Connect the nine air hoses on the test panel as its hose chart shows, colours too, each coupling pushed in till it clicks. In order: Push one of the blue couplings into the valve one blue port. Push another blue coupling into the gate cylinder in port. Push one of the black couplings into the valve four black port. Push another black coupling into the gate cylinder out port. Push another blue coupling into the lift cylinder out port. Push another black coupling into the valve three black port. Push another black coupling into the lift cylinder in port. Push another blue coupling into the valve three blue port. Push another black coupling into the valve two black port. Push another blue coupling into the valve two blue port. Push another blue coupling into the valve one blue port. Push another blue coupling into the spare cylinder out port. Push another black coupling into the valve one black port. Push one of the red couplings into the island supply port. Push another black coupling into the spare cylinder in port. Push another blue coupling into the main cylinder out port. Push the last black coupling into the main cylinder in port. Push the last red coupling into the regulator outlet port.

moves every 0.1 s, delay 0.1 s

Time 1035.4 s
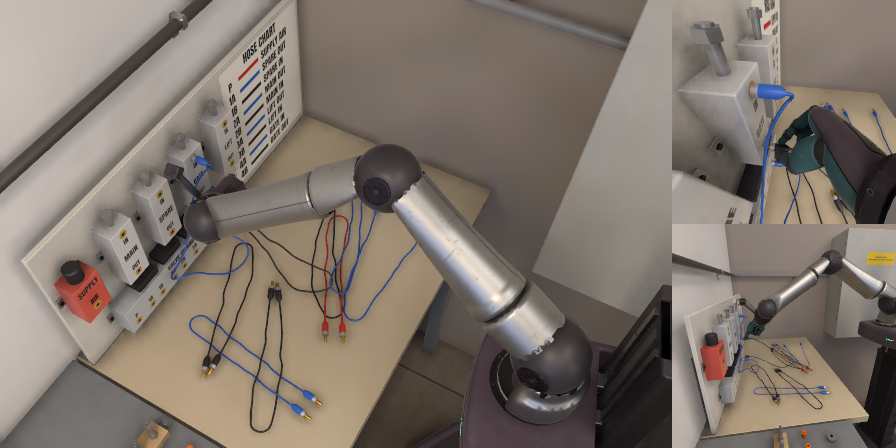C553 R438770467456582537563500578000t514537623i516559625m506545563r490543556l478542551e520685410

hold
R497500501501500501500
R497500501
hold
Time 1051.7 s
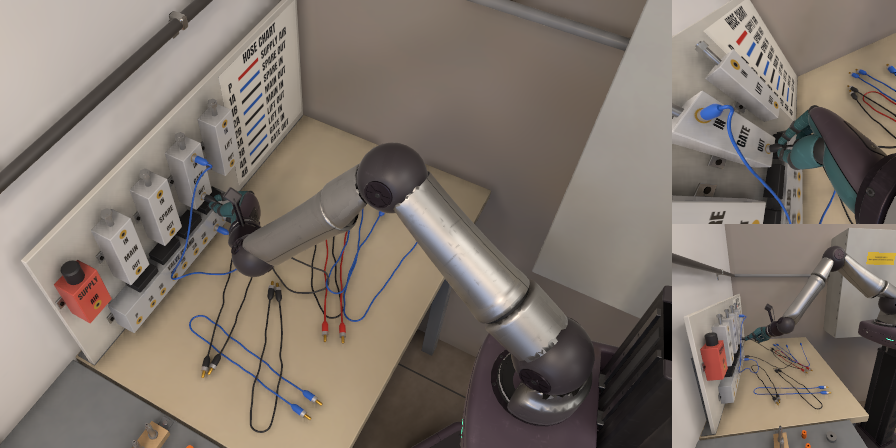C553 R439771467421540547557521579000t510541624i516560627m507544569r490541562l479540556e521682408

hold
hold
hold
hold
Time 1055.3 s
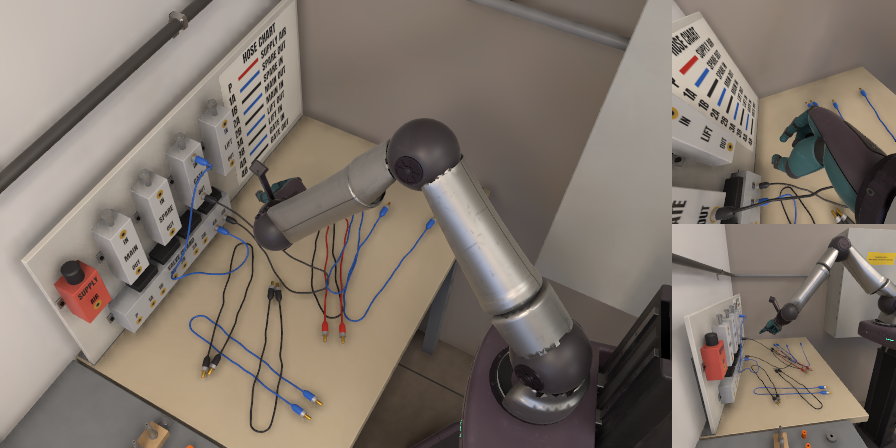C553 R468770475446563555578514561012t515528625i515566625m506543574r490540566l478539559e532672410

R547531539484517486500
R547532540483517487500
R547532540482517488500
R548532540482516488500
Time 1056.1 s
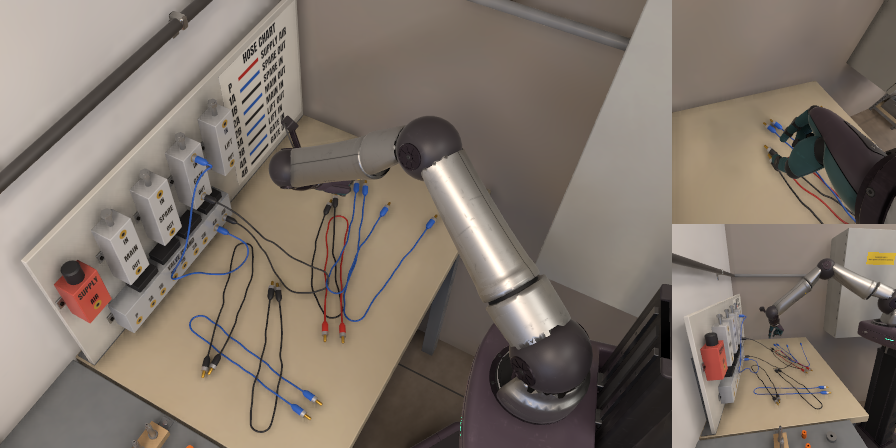C553 R498790499486591539596504526012t515528625i515566625m506543574r490540566l478539559e537691430

R537531533484512495500
R527531525489508496500
R517527517
R509518509497502499500
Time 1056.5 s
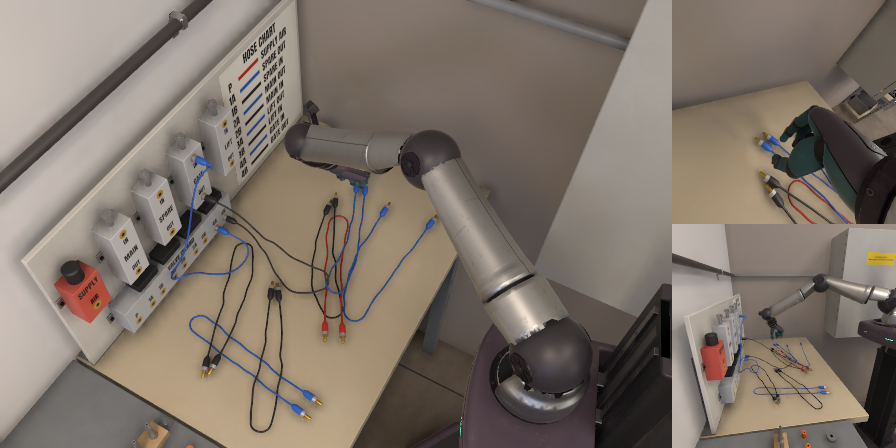C553 R510800510496597523599501512012t515528625i515566625m506543574r490540566l478539559e540708438

R504509504
hold
hold
hold
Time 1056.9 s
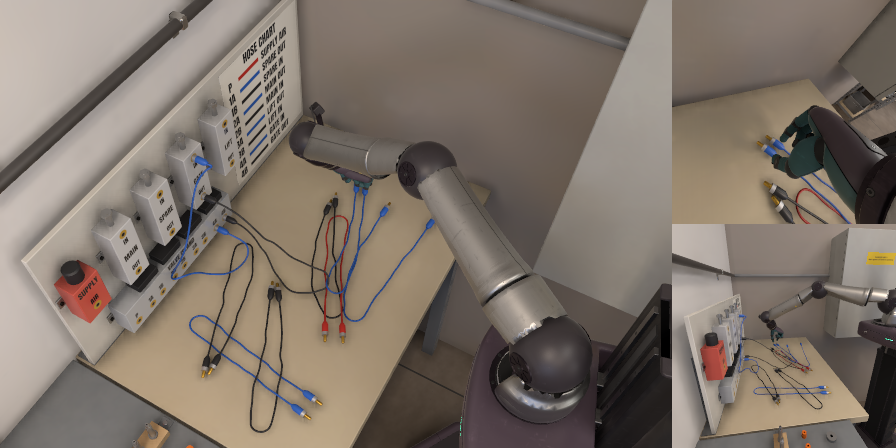C553 R512805512497598520599501510012t515528625i515566625m506543574r490540566l478539559e540714439

hold
hold
hold
R500499498
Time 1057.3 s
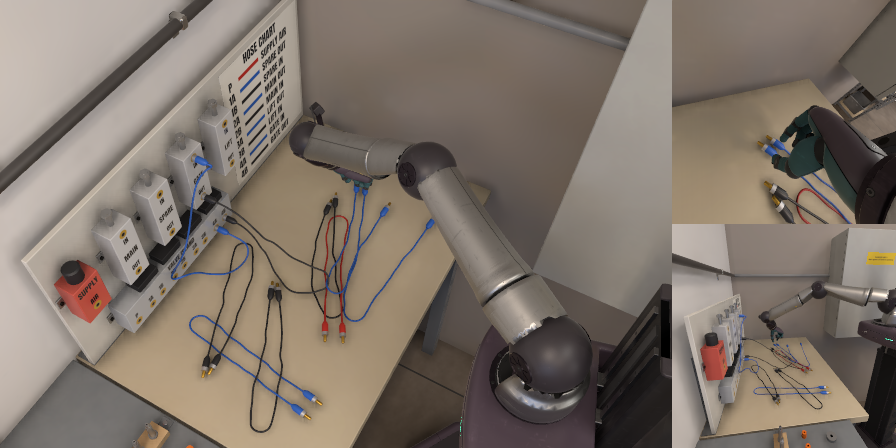C553 R512805513497598520599501510012t515528625i515566625m506543574r490540566l478539559e540714439

hold
hold
hold
hold
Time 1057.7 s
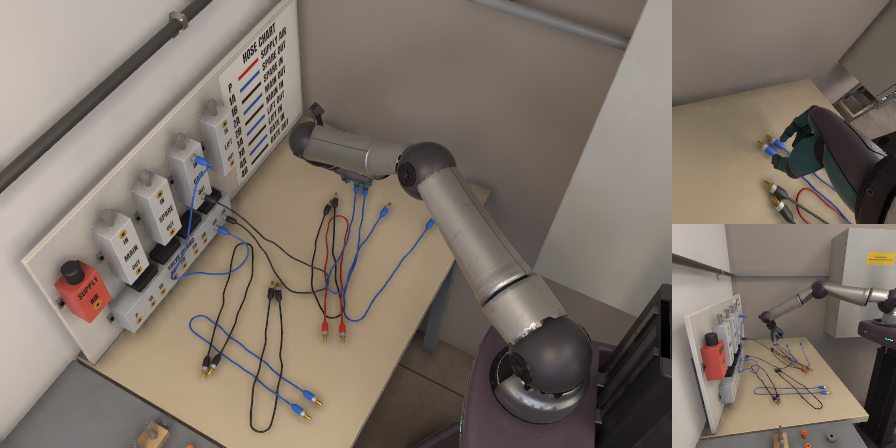C553 R512805512497598521599501510012t515528625i515566625m506543574r490540566l478539559e539714439

hold
hold
hold
hold
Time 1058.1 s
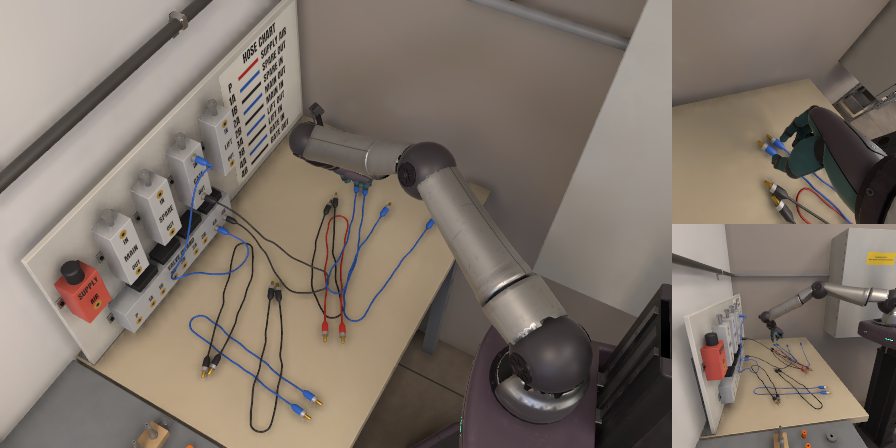C553 R512805512497598521599501510012t515528625i515566625m506543574r490540566l478539559e539714439

hold
hold
hold
hold
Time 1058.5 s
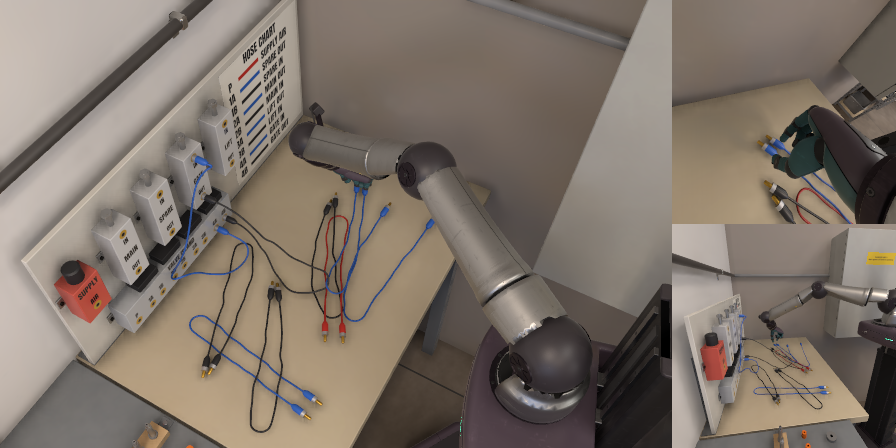C553 R512805512497598521599501510012t515528625i515566625m506543574r490540566l478539559e539714439

hold
hold
hold
hold
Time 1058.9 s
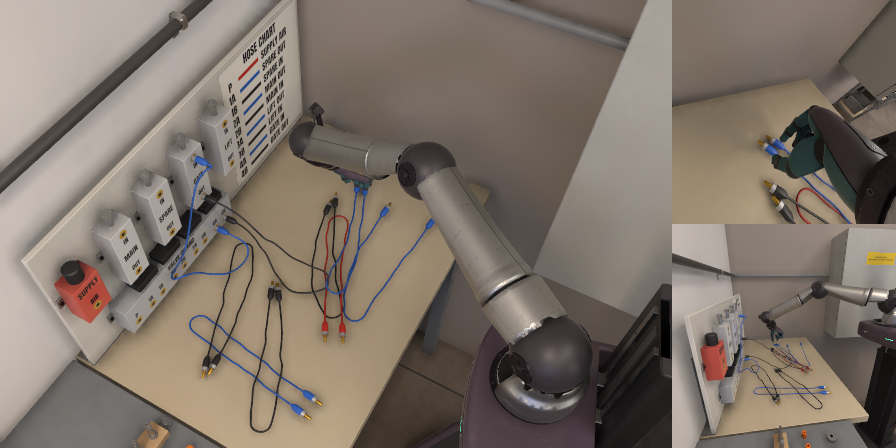C553 R512805512497598521599501510012t515528625i515566625m506543574r490540566l478539559e539714439

hold
hold
hold
hold
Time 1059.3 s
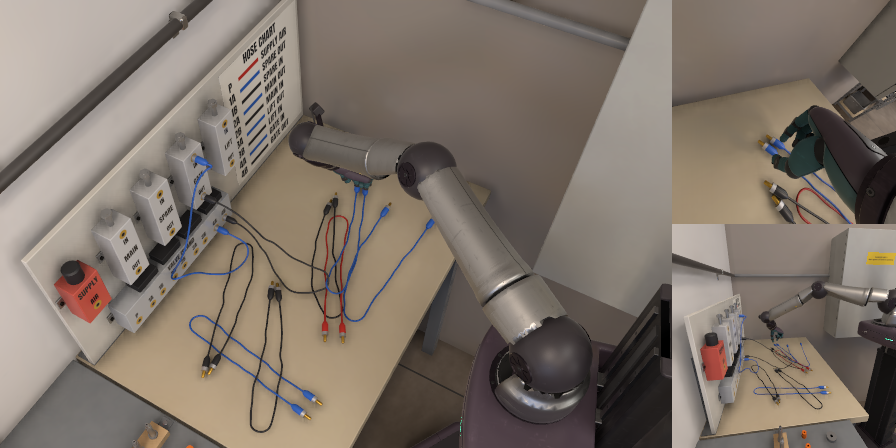C553 R512805512497598521599501510012t515528625i515566625m506543574r490540566l478539559e539714439

hold
hold
hold
hold
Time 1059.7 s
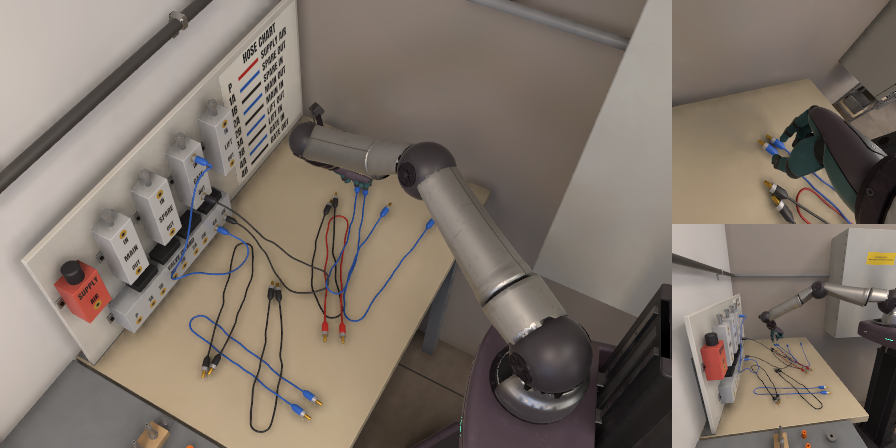C553 R512805512497598521599501510012t515528625i515566625m506543574r490540566l478539559e539714439

hold
hold
hold
hold
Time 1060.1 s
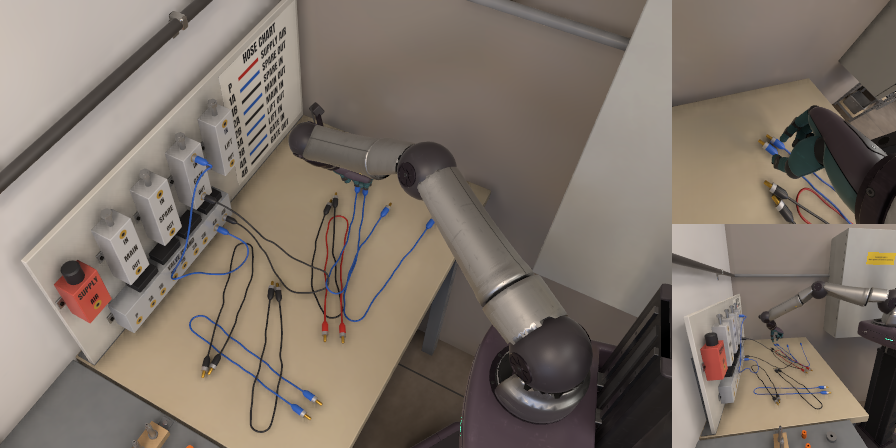C553 R512805512497598521599501510012t515528625i515566625m506543574r490540566l478539559e539714439

hold
hold
hold
hold
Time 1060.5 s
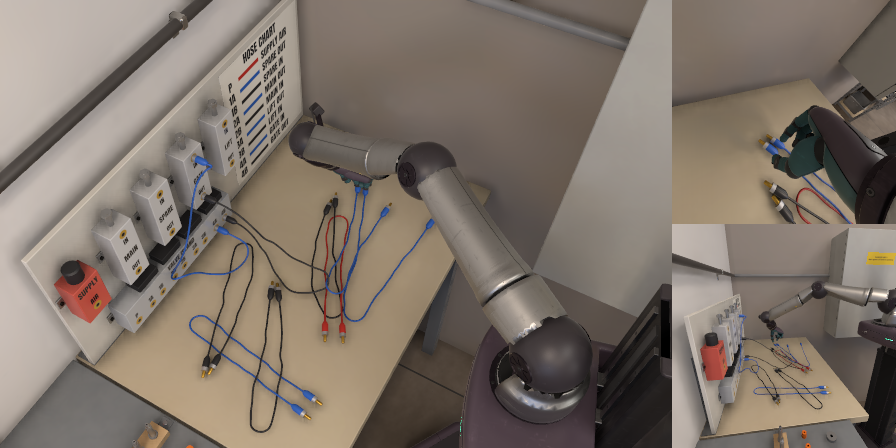C553 R512805512497598521599501510012t515528625i515566625m506543574r490540566l478539559e539714439

hold
hold
hold
hold
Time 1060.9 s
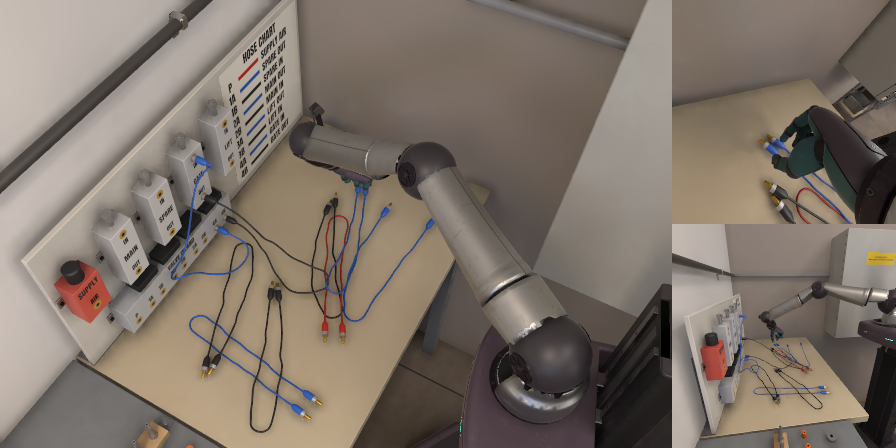C553 R512805512497598521599501510012t515528625i515566625m506543574r490540566l478539559e539714439

hold
hold
hold
hold
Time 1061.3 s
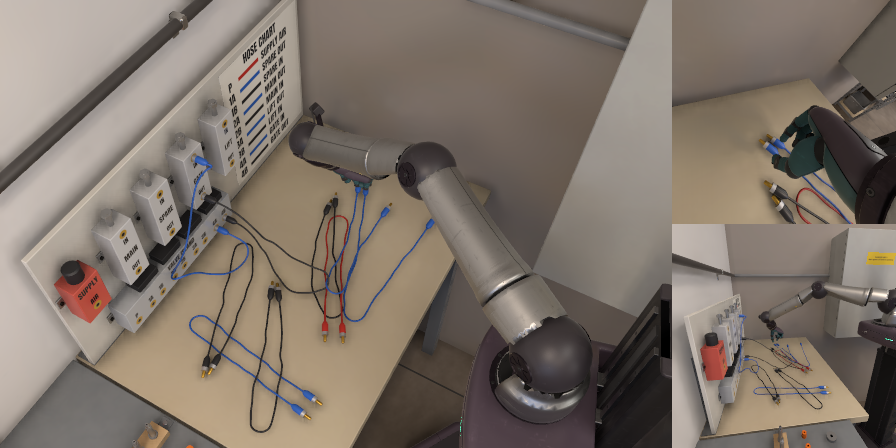C553 R512805512497598521599501510012t515528625i515566625m506543574r490540566l478539559e539714439

hold
hold
hold
hold
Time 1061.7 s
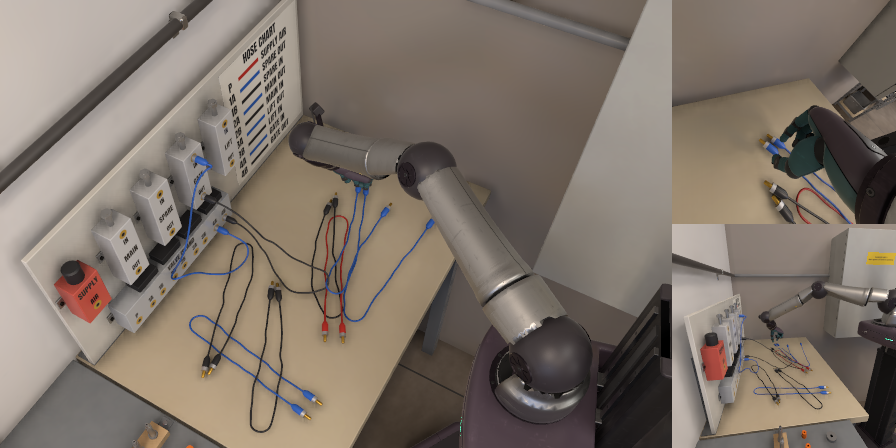C553 R512805512497598521599501510012t515528625i515566625m506543574r490540566l478539559e539714439

hold
hold
hold
hold
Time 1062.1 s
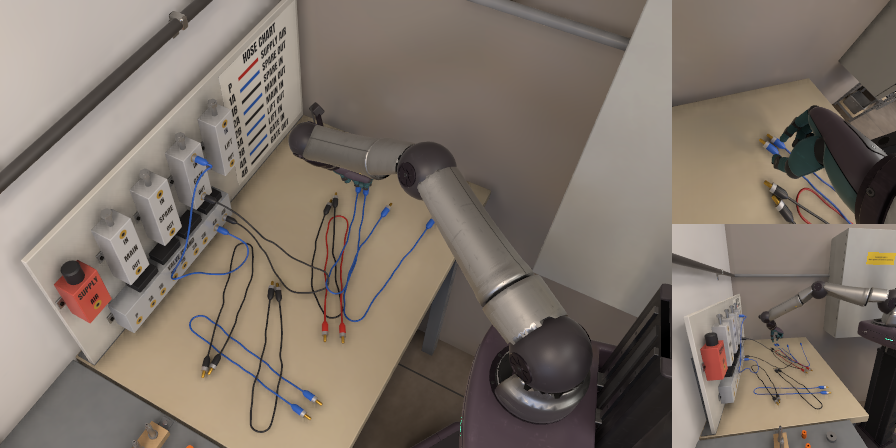C553 R512805512497598521599501510012t515528625i515566625m506543574r490540566l478539559e539714439

hold
hold
hold
hold
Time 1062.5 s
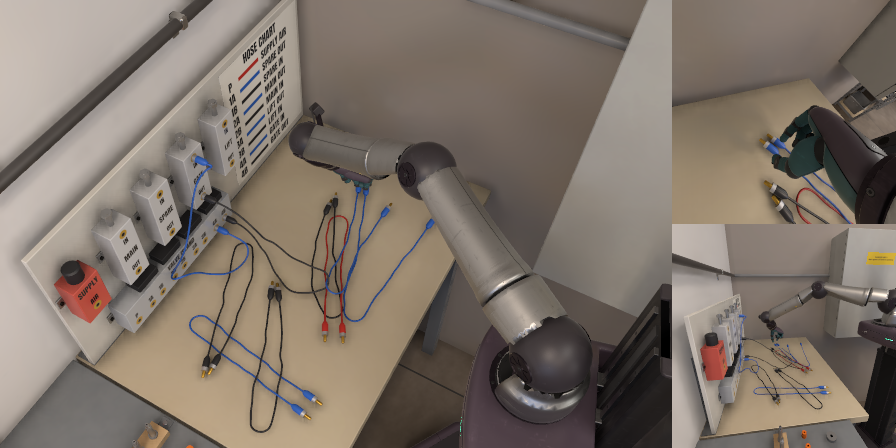C553 R512805512497598521599501510012t515528625i515566625m506543574r490540566l478539559e539714439

hold
hold
hold
hold
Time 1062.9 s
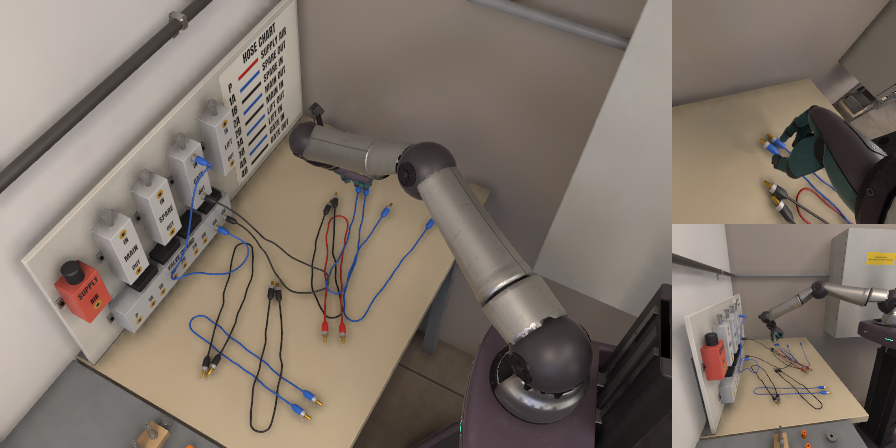C553 R512805512497598521599501510012t515528625i515566625m506543574r490540566l478539559e539714439

hold
hold
hold
hold
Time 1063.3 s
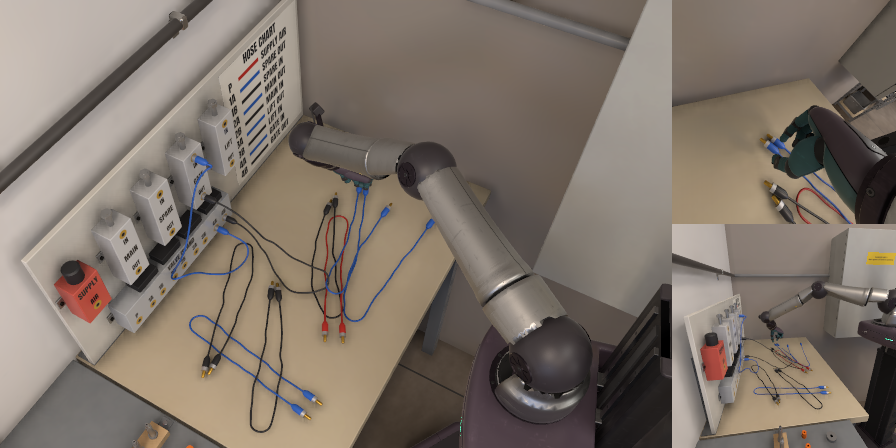C553 R512805512497598521599501510012t515528625i515566625m506543574r490540566l478539559e539714439

hold
hold
R500500498
R500506493500502500500
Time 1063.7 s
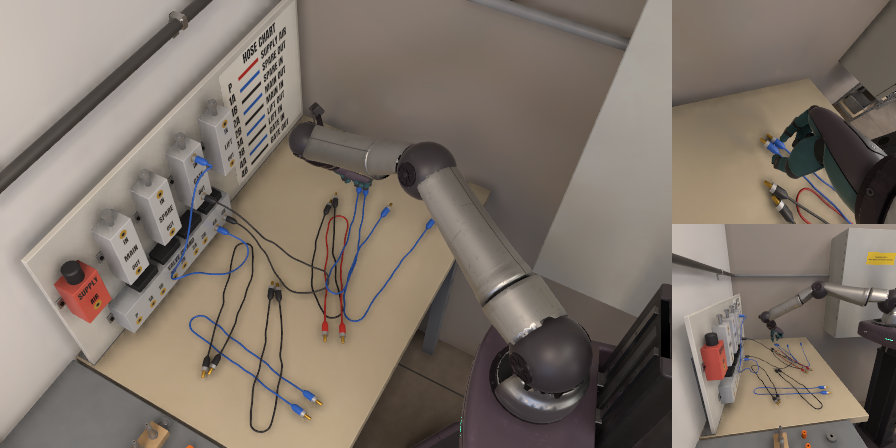C553 R512805512497598521599501510012t515528625i515566625m506543574r490540566l478539559e539714439

R500513489500505500500
R499521487500507499500
R499524488500507499500
R500520492500506500500
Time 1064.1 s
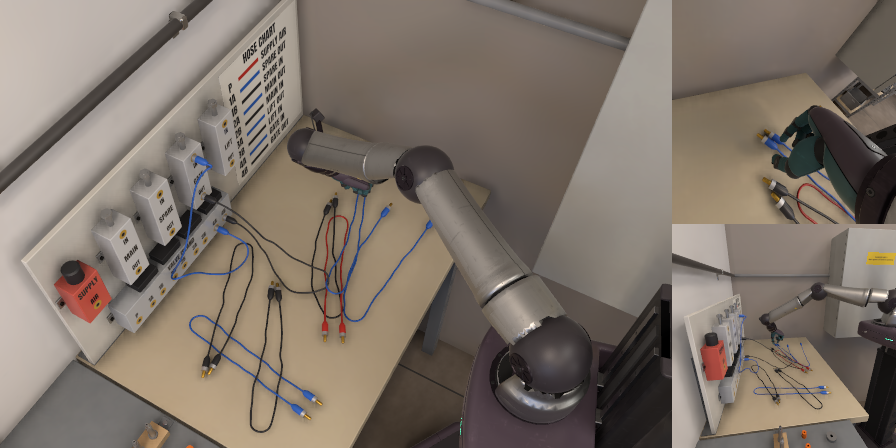C553 R512809510499598521600500505012t515528625i515566625m506543574r490540566l478539559e539716439

R501515495
R502508501
R502504505500500500500
R503501509
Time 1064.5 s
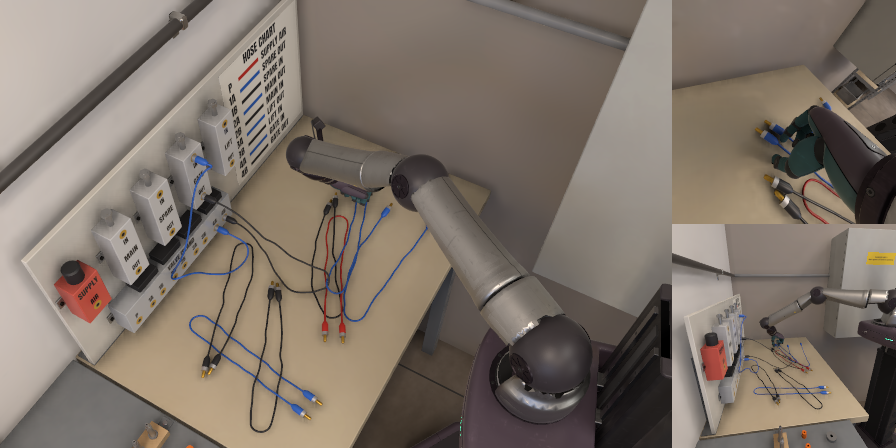C553 R512814509500598520600500501012t515528625i515566625m506543574r490540566l478539559e537722438

R504500511
R504500511
R504500510
R503500507
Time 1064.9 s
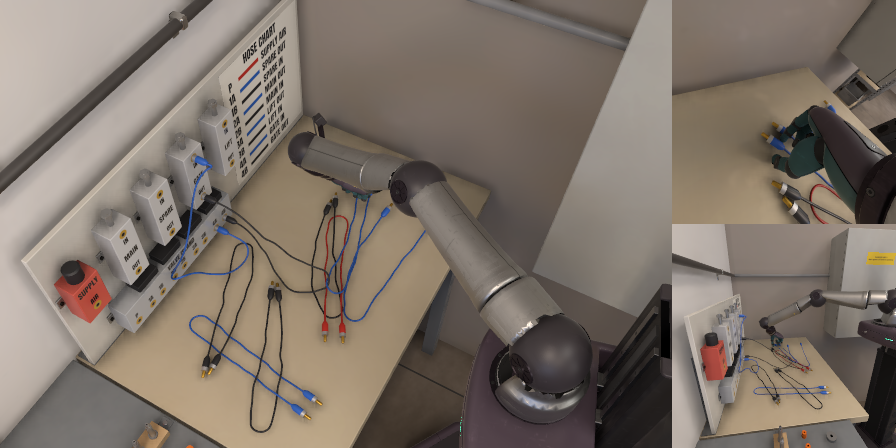C553 R513815512500598520600500502012t515528625i515566625m506543574r490540566l478539559e537726439

R502500505
hold
hold
hold
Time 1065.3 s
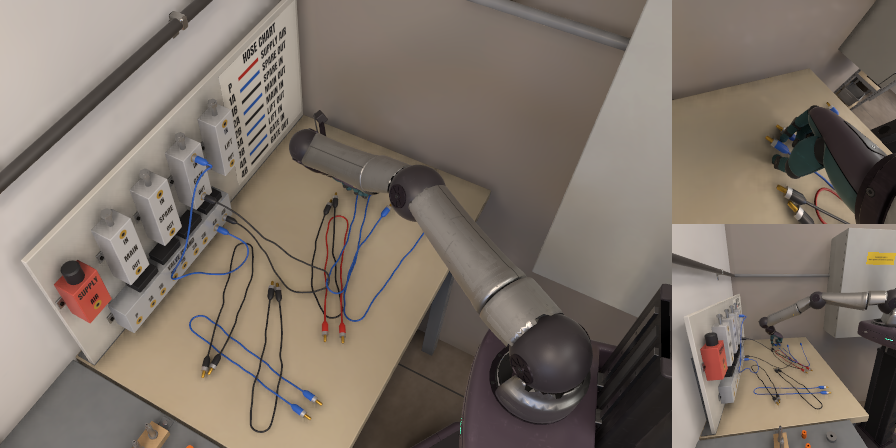C553 R513815514500598520600500502012t515528624i515566625m506543574r490540566l478539559e537728438

hold
R502500499t501505500i500496500
R503500499501501500500
R505500500t500505500i500496500
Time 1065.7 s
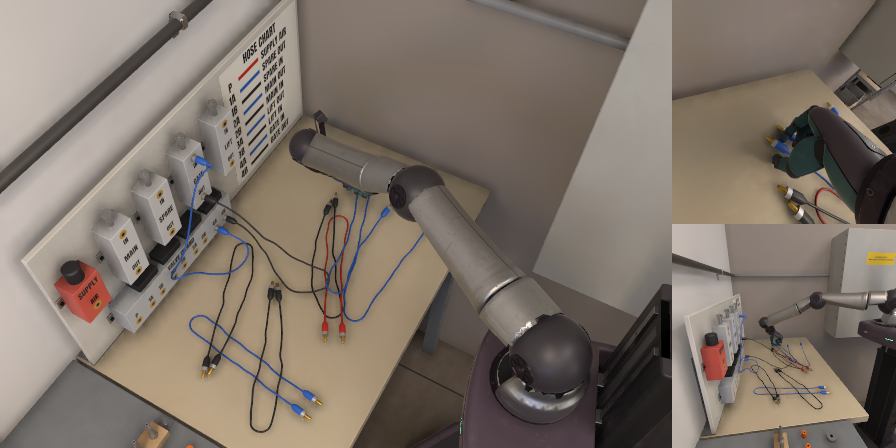C553 R513815514499598520600500502009t515529625i515564625m506543574r490540566l478539559e537729438

R505500499t500505500i500495500
Rt500505500
R503500499501501500500t500506499i500495500
R502500498507502500500t500503499i500498500
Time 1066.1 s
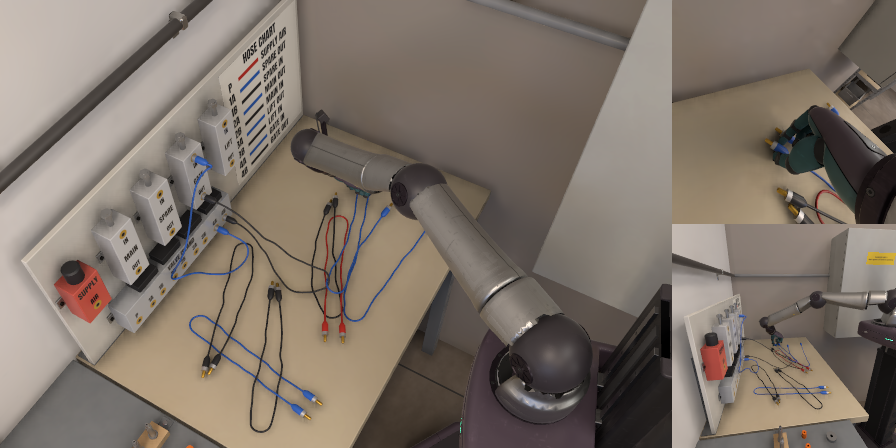C553 R514815515499598521600500501004t515533625i516560626m506543574r490540566l478539559e537728439

R502500497513504499500t500507498i501494498m500500499r500501499l500500499
R502500495519505499500t501511496i502490496m500500497r500500497l501500497
R501501495521506499500
R500501494523506499500t502512497i502490497m500500497r500500497l501501497
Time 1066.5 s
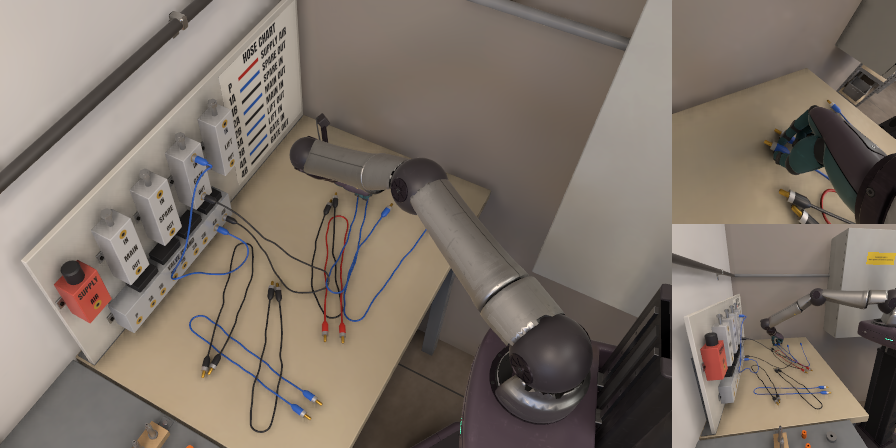C553 R514815514501594534600500497002t515534624i516558625m506543572r490540564l479539557e537724439

R500501495523507498500m500500497r500500497l501501498
R500501495523507498500i501490497m500500497l501501498
R500502496523507498500m500500497r500500497l500500498
R499502496523506497500
